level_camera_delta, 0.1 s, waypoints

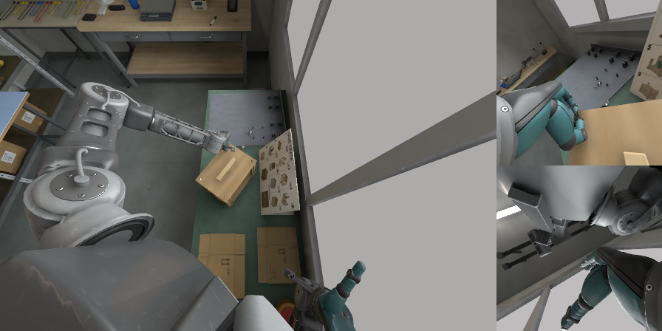R 182 305 -103, 33 -72 62, -31 -70 -64, 96, tips 15 -12 123, 21 106 124, 4 106 125, -13 107 122. L -114 810 431, -1 100 -4, -16 -4 -99, 3, tips 18 -33 107, 18 -56 109, 7 -45 64, -10 -42 57. Base. Head 45 69. Camera 1012, 0 93 36, 100 0 0

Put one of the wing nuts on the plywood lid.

R499500500499500501500t500500500i500500500m500500500r500500500 L501499501501561499497t499497498i501506497m500500500r500501501 B500500500 E495499
